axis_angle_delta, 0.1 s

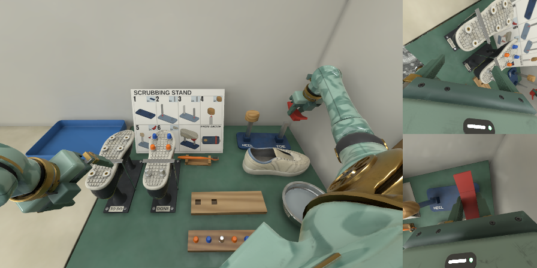R 360 -766 985, 31 -20 -93, -57 -82 -2, 29. L 465 28 1060, 37 -33 -87, 10 -92 39, 110. Base. Head -38 42. Camera 118 -51 1424, 59 -45 -67, -61 -79 0

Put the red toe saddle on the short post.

right position: -0.2 -0.2 -0.9; rotation: 0.10 0.29 -0.95 5.3; gripper: 2.0
left position: 0.0 0.0 0.0
base: 0.0 0.0 0.0
